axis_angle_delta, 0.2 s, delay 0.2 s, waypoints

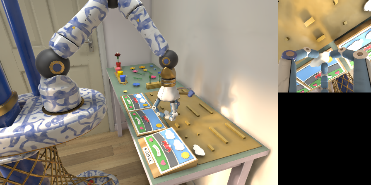R 480 -106 44, 0 -11 -99, -90 -44 5, 32, tips 0 -24 133, 21 12 132, -21 12 132. Base. Camera 191 -660 470, 25 86 -44, 96 -29 -3

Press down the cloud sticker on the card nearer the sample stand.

position: -3.3 7.3 -0.1; rotation: 0.03 0.03 -1.00 2.3; gripper: 3.1; thumb: 0.0 0.1 0.0; index: 0.0 0.0 0.0; middle: 0.1 0.0 0.0
base: 0.0 0.0 0.0
